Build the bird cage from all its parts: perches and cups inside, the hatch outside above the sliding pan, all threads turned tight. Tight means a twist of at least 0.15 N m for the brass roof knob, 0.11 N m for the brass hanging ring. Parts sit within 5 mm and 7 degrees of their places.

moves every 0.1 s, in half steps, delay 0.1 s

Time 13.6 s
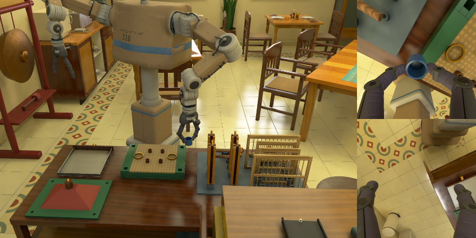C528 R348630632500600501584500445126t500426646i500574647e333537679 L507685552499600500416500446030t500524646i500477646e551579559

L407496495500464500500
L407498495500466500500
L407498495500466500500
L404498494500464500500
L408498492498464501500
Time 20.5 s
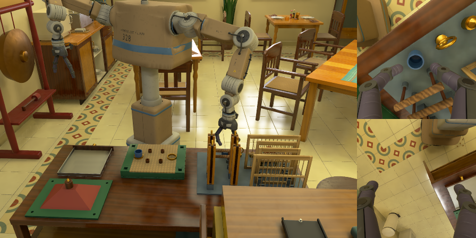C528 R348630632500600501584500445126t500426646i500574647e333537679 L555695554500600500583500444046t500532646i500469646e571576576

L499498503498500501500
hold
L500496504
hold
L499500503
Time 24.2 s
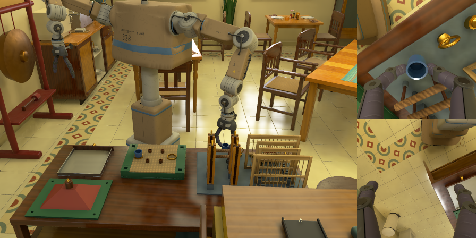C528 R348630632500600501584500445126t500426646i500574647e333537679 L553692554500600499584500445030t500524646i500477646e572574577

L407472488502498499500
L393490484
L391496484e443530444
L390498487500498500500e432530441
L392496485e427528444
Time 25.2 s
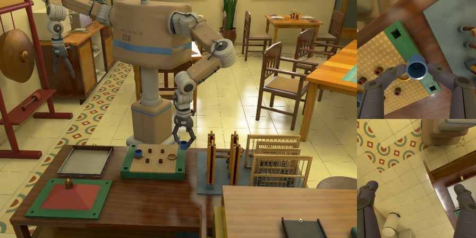C528 R348630632500600501584500445126t500426646i500574647e333537679 L502686544501600500585500447030t500524646i500477646e544585557

L453518485
L477508493
hold
hold
hold
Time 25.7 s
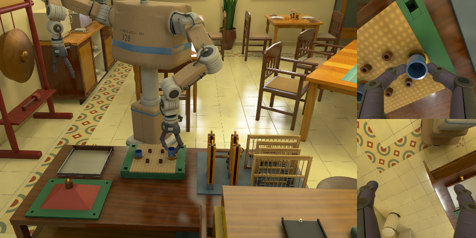C528 R348630632500600501584500445126t500426646i500574647e333537679 L490691540501600500585500447030t500524646i500477646e532589554

hold
hold
hold
L503498501
hold
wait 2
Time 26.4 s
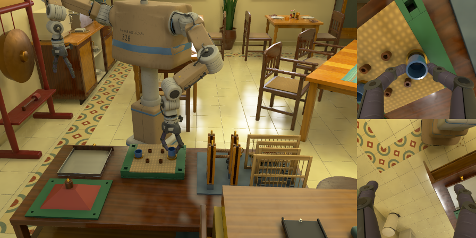C528 R348630632500600501584500445126t500426646i500574647e333537679 L491691540500600500585500447030t500524646i500477646e532589554

L500498504
L500502504
L502508503
L502510503
L500508504
L500506504
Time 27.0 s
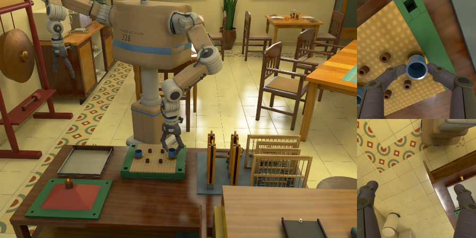C528 R348630632500600501584500445126t500426646i500574647e333537679 L491693540500600500585500447030t500524646i500477646e532590554

L501508502
L501508502
L503508505
hold
L503496505500500500500
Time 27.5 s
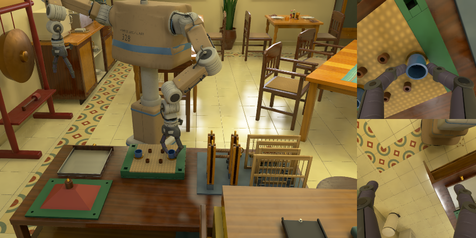C528 R347630632500600501584500445126t500426646i500574647e333537679 L490695540500600500585500447030t500524645i500478646e531592554

hold
hold
hold
hold
hold
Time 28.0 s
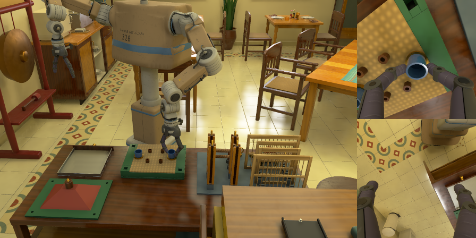C528 R348630632500600501584500445126t500426646i500574647e333537679 L490694540500600500585500447030t500524645i500478646e532591554

L503500505
L504504507
L504506507
L504506507
L504504507
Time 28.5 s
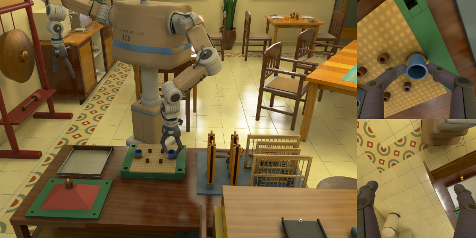C528 R347630632500600501584500445126t500426646i500574647e333537679 L490695540500600499585500448030t500524645i500478646e532592554

hold
hold
Lt500493498i500509498
L504502507t500499500i500502500
Lt500502500i500498500
Lt500504500i500497500
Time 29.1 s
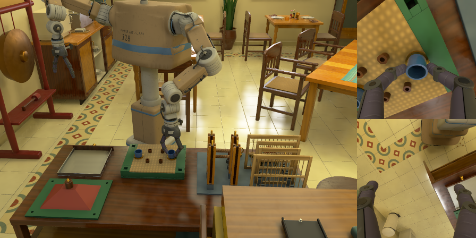C528 R347630632500600501584500445126t500426646i500574647e333537679 L490695540500600499585500448031t500525646i500477646e531592554

Lt500506500i500494500
Li500493500
L501496502i500495500
Lt500500501i500499500
L499494498504498495500t500499500
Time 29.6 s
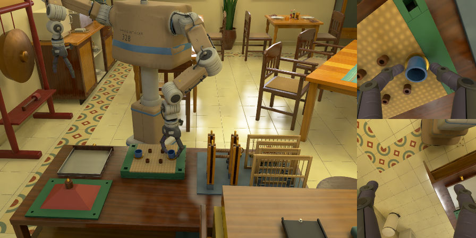C528 R348630632500600501584500445126t500426646i500574647e333537679 L491696541500600500585500447045t500531646i500470646e531592554

L497492495509498492500
L494492494511500491500
L495492496508500490500
hold
L501496502502500499500
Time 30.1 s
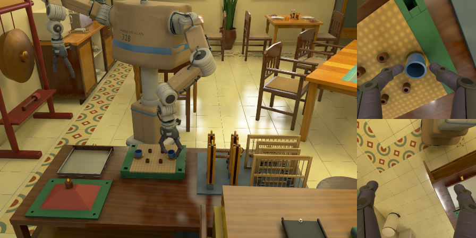C528 R347630632500600501584500445126t500426646i500574647e333537679 L490695539507600507585498448043t500530646i500470646e524592553

hold
L501496502t500496500i500505500
hold
Lt500496500
Lt500496500i500504500
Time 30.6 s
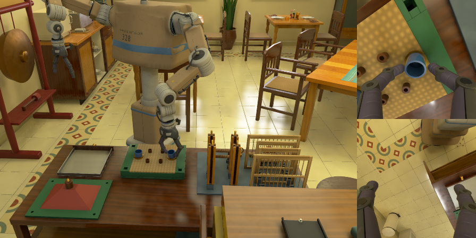C528 R348630632500600501584500445126t500426646i500574647e333537679 L490694539507599507585498448037t500527646i500473646e524592553

Lt500496500i500504500
Lt500496500i500504500
Lt500498499i500504499
Lt500495498i500509497
Lt500491497i500514495
hold
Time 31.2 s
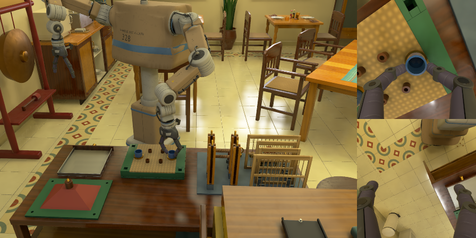C528 R348630632500600501584500445126t500426646i500574647e333537679 L490694539507599507585498448030t500524646i500477646e524592553

Lt500490497i500514496
hold
Li500514496
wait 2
Lt500495499i500507498
Lt500499500i500501500
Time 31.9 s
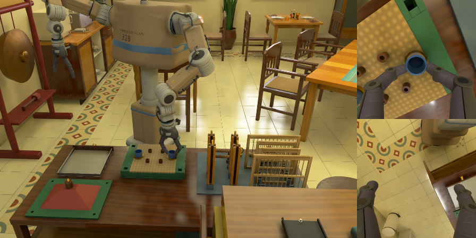C528 R348630632500600501584500445126t500426646i500574647e333537679 L490694539507599507585498448029t500523645i500477646e524592553

Lt500502500i500498500
Lt500504500i500496500
Lt500507500i500494500
Li500494500
hold
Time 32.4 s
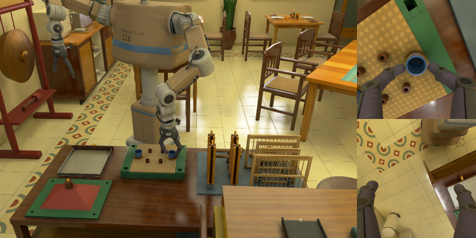C528 R348630632500600501584500445126t500426646i500574647e333537679 L490694539507599507585498448040t500529646i500472646e524592553

hold
hold
hold
L507474503499498498500t500512500i500488500
L515456505497496499500t500524500i500476500
L532456506497492502500t500533500i500466500
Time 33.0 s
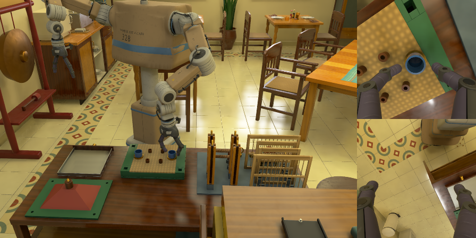C528 R347630632500600501584500445126t500426646i500574647e333537679 L491691539508599507586497449058t500538646i500463646e524591553

L551468506495490503500t500525500i500471500
L557478504492488503500
L561486504492486503500t500508499
L563490506495486503500
L564490507495486503500t500502500
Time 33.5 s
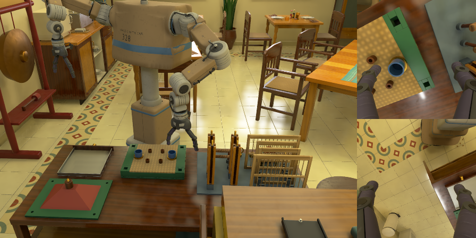C528 R348630632500600501584500445126t500426646i500574647e333537679 L504685540505600501591496459124t500570646i500430647e541586555

L564488507492484503500
L561488507492484503500
L561490507492486503500
L560490505492486503500
L561488507492486503500
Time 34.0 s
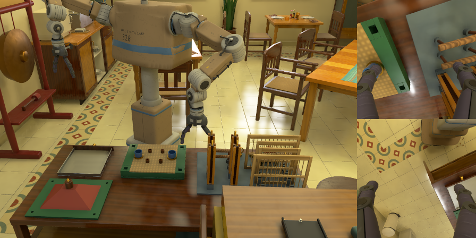C528 R348630632500600501584500445126t500426646i500574647e333537679 L521683541502600495596496472125t500571646i500430647e557581563

L561488507492486503500
L561492507492486503500
L561498507490486504500
L558510506492486505500
L554520504492484505500
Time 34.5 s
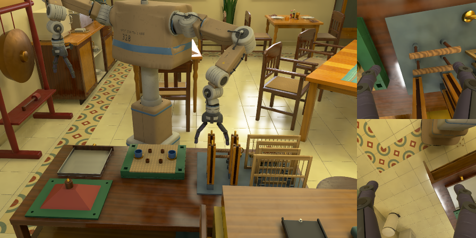C528 R348630632500600501584500445126t500426646i500574647e333537679 L538682542500599488599498485125t500571646i500430647e569575573

L545524500492486503500
L533524500493490504500
L515512502
hold
L499496503
